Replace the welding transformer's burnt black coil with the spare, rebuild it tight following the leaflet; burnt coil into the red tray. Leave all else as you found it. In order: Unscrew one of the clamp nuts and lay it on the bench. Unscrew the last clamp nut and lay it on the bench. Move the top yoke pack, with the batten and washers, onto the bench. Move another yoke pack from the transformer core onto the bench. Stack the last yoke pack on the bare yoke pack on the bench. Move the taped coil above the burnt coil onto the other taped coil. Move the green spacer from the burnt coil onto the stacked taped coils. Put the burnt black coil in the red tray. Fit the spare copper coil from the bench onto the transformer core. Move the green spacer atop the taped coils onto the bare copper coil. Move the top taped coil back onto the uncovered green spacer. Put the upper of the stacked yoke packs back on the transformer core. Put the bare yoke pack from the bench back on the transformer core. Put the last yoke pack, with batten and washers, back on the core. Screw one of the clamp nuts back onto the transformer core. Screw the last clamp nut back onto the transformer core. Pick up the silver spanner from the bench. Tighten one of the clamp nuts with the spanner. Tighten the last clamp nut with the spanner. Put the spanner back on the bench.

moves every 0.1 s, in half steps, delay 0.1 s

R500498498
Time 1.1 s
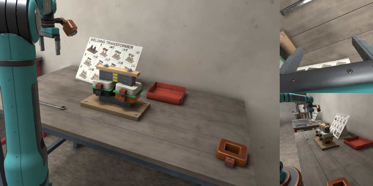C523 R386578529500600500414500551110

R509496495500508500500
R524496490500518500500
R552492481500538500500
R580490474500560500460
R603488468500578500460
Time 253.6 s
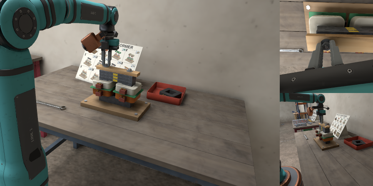C523 R462583508500600500599500488017

hold
R500496498500500500510
R500496498500500500507
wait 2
R500500498500490500500
R500498498500450500500
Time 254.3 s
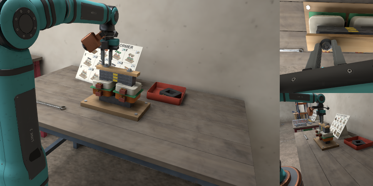C523 R462582508499600500599500488024

R500498498500406500500
R498498498500376500500
R498498498500368500500
R498498498500366498500
R500498498500366498500
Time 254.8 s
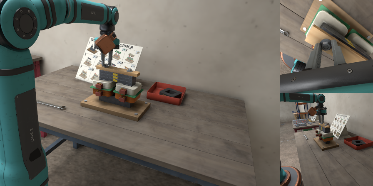C523 R462583508499600499579501561024

R500498498500366500500
R500498498500368500500
R500498498500368500500
R498498498502368500500
R498496498502366500500
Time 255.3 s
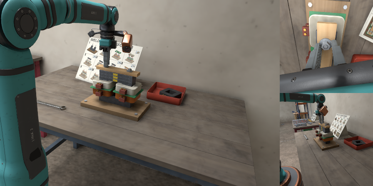C523 R462583508500600499498501600024

R500498498502366500500
R500498498500368500500
R500498498500368500500
R498498498500368500500
R500496498502366500500
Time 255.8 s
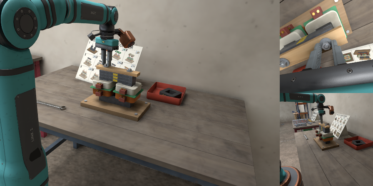C523 R462583509500600499413501549024

R500498498502368500500
R500498498502368500500
R498498498500368500500
R498496498500366500500
R500496498500366502500
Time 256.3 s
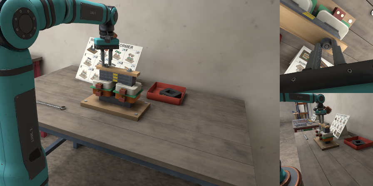C523 R462583508501600500419501441024

R500498498500368502500
R500498498500368502500
R498498498500368500500
R500498498500372500500
R500498498498408500500
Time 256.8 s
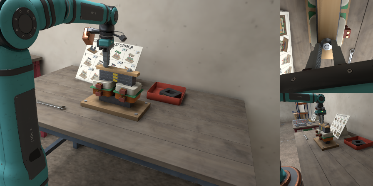C523 R462583509500600501500501400024

R500498498498454500489
hold
hold
hold
R498498500500506500500
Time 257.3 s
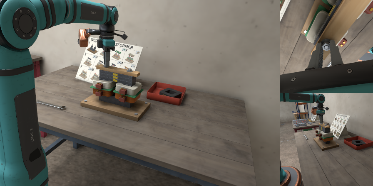C523 R462583508500600500539500408017

R498498500500542500500
R498498500502586500500
R498498500502620500500
R498498500502632500500
R498498500502634500500
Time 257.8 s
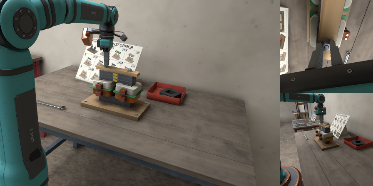C523 R462583508500600500488500401017

R498498500502636498500
R500498500502634498500
R500498502502634498500
R500498502502634498500
R500498502502636498500
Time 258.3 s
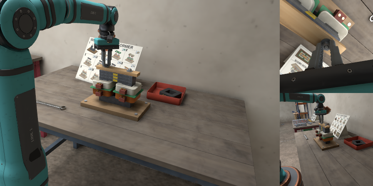C523 R462583508500600499409500459017

R500498502502636498500
R500498502502634498500
R500498502500634498500
R502498502500634498500
R502498500500636498500
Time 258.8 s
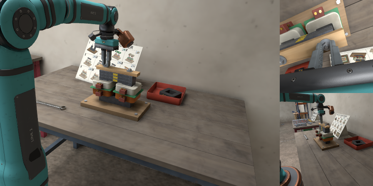C523 R462583508500600499425500566017

R502498500500634498500
R502498500500634498500
R502498500500634498500
R502498500500636498500
R502498500500636498500
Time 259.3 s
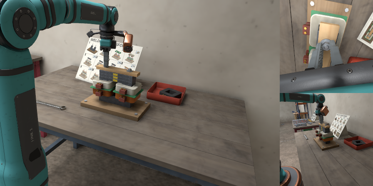C523 R462583508500600499509501600017

R502498500500634500500
R502498498500634500500
R502498498500634500500
R500498498500636500500
R500498498500634500500
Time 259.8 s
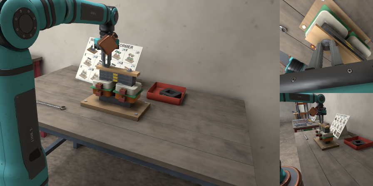C523 R462583508500600500590500543017

R500498498500602500500
R500498498500556500500
hold
hold
hold
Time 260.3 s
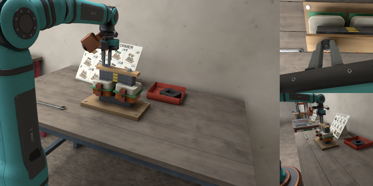C523 R462583508500600500599500488017

R500498498500500500510
R500498498500500500507
hold
R500498498500492500500
R500498498500454500500
R500498498500410500500
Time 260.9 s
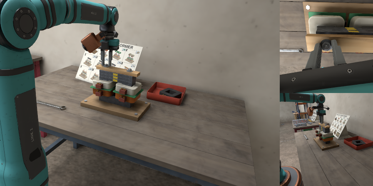C523 R462583508500600500599500489024

R498496498500378500500
R498496498500368500500
R498498498500366500500
R500498498500366500500
R500498498502366500500
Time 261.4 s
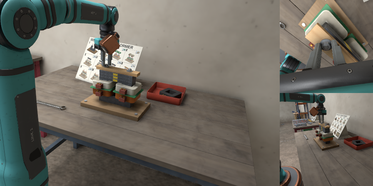C523 R462583508500600499574501567024

R500498498502366500500
R500498498502368500500
R500498498500368498500
R498498498500368498500
R498498498500366498500
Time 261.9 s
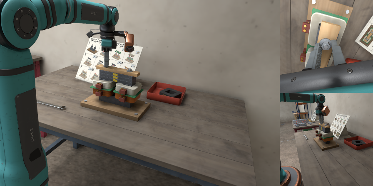C523 R462583509500600499479501598024

R498498498502366500500
R500496498502368500500
R500496498500368500500
R500496498500368500500
R500498498500366500500
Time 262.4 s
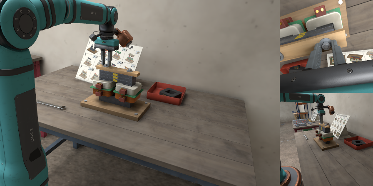C523 R462583508501600500405501532024

R500498498500368502500
R501498496500368502500
R500498498500368502500
R500498498500366500500
R498498498500366500500
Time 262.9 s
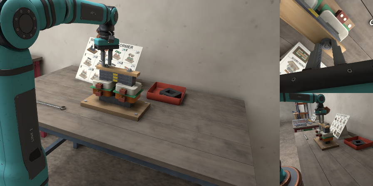C523 R462583508501600500424500435024

R498498498500368500500
R498498498500368502500
R500498498500370502500
R500498498500404500500
R500498498500450500476
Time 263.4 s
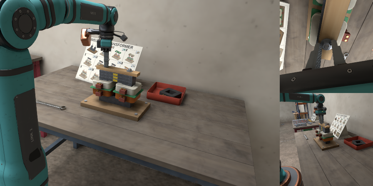C523 R462583508500600501527501404024

hold
hold
hold
R500498500500504500500
R500498500500536500500
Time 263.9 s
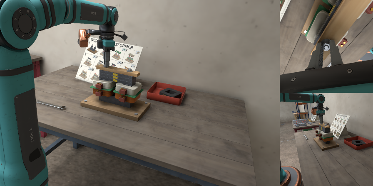C523 R462583508500600501539501408016

R500498500500580500500
R500498500500616500500
R500498500500628500500
R500498500502630500500
R500498500502632498500
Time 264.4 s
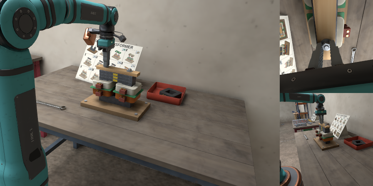C523 R462583508500600500472500404016

R500498500502632498500
R500498500502632498500
R500498500502632498500
R500498500502632498500
R500498500500632498500
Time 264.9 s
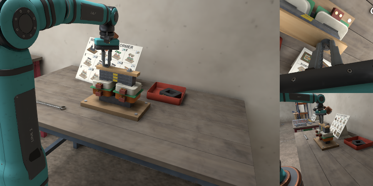C523 R462583508500600500401500484016

R500498502500630498500
R500498500500630498500
R502498500500632498500
R502498500500632498500
R502498500500632498500
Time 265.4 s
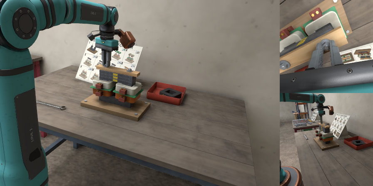C523 R462583508500600500434500575016

R502498500500630498500
R502498500500628498500
R502498500500596498500
hold
R502498500500518500500
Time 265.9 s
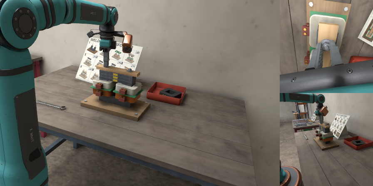C523 R462583508500600500507500600016

hold
hold
R502498500500518498500
R502498500500530498500
R502498500500530498500
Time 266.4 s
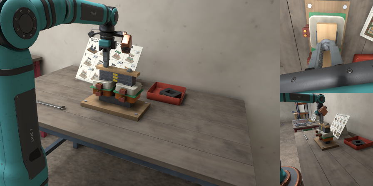C523 R462583508500600499517501599017

hold
R500498500
hold
hold
R500498498500500500500
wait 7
R500498498500502500515
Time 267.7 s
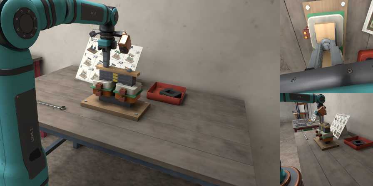C523 R462583508500600499523501597017

R500496500502502500500
hold
hold
R498498498
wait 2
R498480498
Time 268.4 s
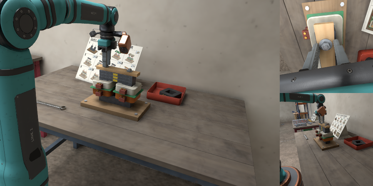C523 R462583508500600500524500597032

R496462497500500500508
R481448495500502500500
R457450492
R419466488500504500500
R385488482
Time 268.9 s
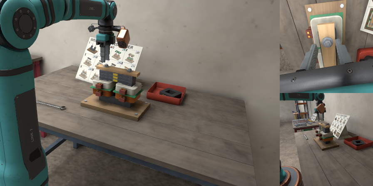C523 R458575508500600500525500597040

R359512479500504500500
R346526477502504500500
R343540478502506500500
R344548476
R348560477500504502500
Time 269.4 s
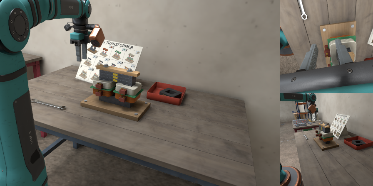C523 R429578504501600500528500596040

R350570477500504502500
R354578478499506504500
R358580479
R369578481500504502500
R385570482500504502500
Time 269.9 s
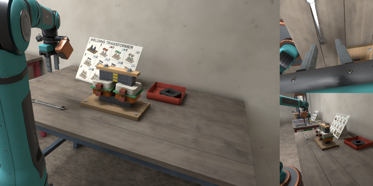C523 R396594500501600500532500595040

R413554487
R441536490
R470518495
R489506496
hold
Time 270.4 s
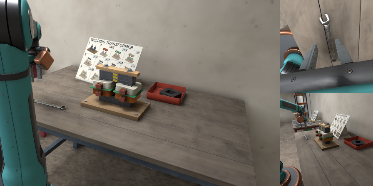C523 R378605497501600500534500594040

hold
hold
hold
R509508494
R522524490
R546546484
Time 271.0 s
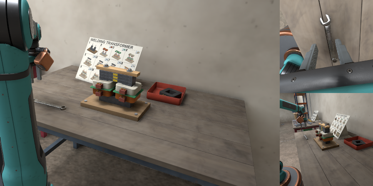C523 R378607497500600500534500594040

R560564480
R574578474
R576586475
R563588479
R545586486
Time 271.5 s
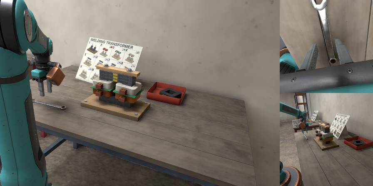C523 R392623493499600500533501594040

R522568492502502498500
R509548495
R501524496
R500508498500500500500
hold
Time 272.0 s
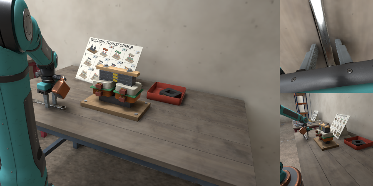C523 R396636491500600500534500594040

hold
R500498498
R500498498500500500460
hold
hold
hold
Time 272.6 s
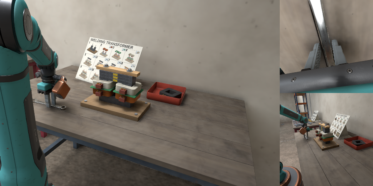C523 R397636491500600500534500594017

hold
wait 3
R500480498
R500462498500496500500
R508434503500480500500
R516418511500456500500
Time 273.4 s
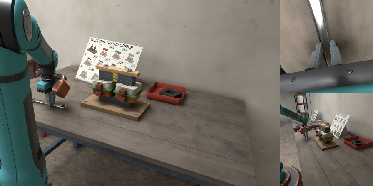C523 R397632491500600500533500594017

R527414521500424500500
R536420527502400500500
R541428532502386500500
R541432532502382500500
R541432532500382500500
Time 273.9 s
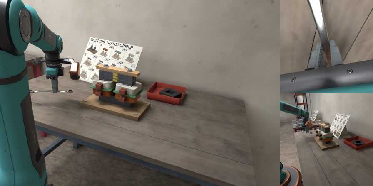C523 R403615497499600500467500594017

R541432532500382500500
R543432534502382500500
R543432534502382500500
R541432532502382500500
R541432532500382500500
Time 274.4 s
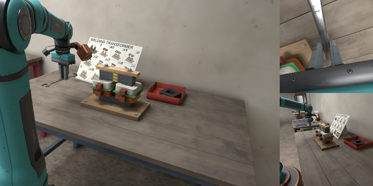C523 R413600505500600500405500530017

R541432532502380500500
R543432532500380500500
R543432532500380500500
R543432532500382500500
R539440529500388500500
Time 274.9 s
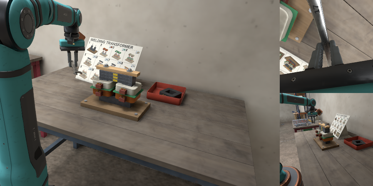C523 R421587512500600500414500449017

R532458524500406500500
R523484518500430500500
R515508509500460500500
R506518501500482500500
R502514498
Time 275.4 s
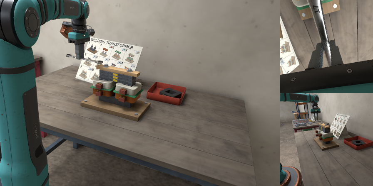C523 R428580518500600500464500407017

R500504498
hold
hold
R500496498500500498500
R500496498499500496500
R500494498497500493500
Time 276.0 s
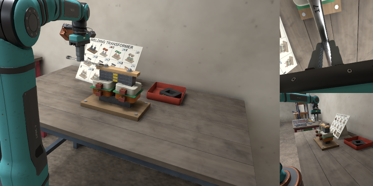C523 R428582518501600500466500406017

R500494498497500491500
hold
hold
hold
hold
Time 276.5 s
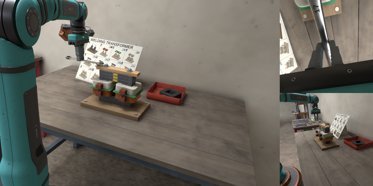C523 R428581518505600498466500406017

hold
R501496496
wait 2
R505498497
R509500495
R511502496
R511500496
R509498497
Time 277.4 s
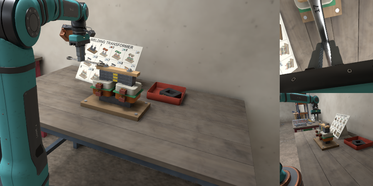C523 R429582517505600498466500406017

R509496497
R507496497
R509496495
R509496495
R511498496
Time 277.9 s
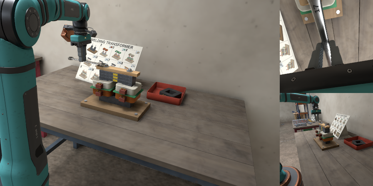C523 R431582517505600498467500406017

R513498496
R515498497
R513498496
hold
R505496497
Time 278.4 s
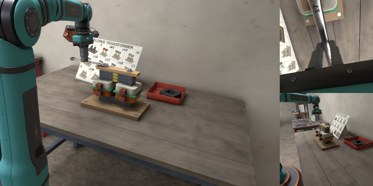C523 R434582517505600499467500406017

hold
hold
hold
R506498511500516500500
R512498526500532500500
R520498538498544500500
